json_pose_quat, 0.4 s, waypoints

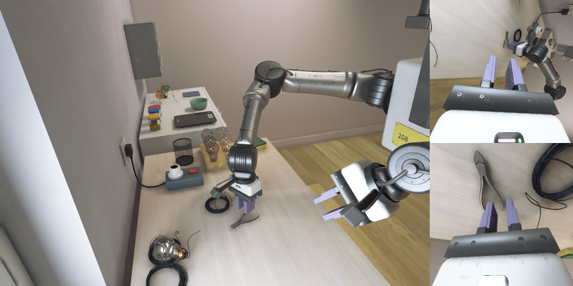R 551 -122 33, 0 0 -100, 51 -86 0, 20. L 465 181 250, 47 -52 -71, 23 -71 67, 23. Base. Camera 722 561 605, -12 -89 -44, -98 17 -8
{"right": {"position": [0.551, -0.122, 0.033], "rotation": [0.002, -0.964, -0.267, 0.001], "gripper": 0.020}, "left": {"position": [0.465, 0.181, 0.250], "rotation": [0.329, 0.904, 0.195, 0.191], "gripper": 0.023}, "base": [0.000, 0.000, 0.000]}

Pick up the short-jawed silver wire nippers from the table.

{"right": {"position": [0.549, -0.123, 0.010]}}
